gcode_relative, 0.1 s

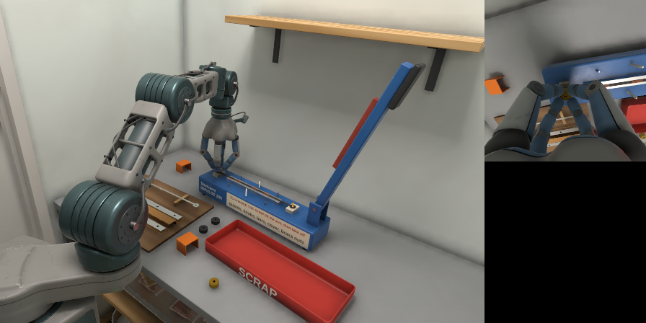R 668 32 106, 0 0 -100, -85 -53 0, 17, tips 0 -18 158, 19 0 158, 0 18 158, -17 0 158. Base. Camera -69 -572 587, 74 51 -44, 60 -80 6

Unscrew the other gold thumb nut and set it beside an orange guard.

G91 G1 X0.0 Y0.0 Z0.0 A0.0 B0.0 C0.0 S5.1
M100 (thumb) 0.0 5.0 -2.6
M100 (index) -7.0 0.0 -4.3
M100 (middle) 0.0 -8.5 -3.3
M100 (ring) 7.6 0.0 -3.3
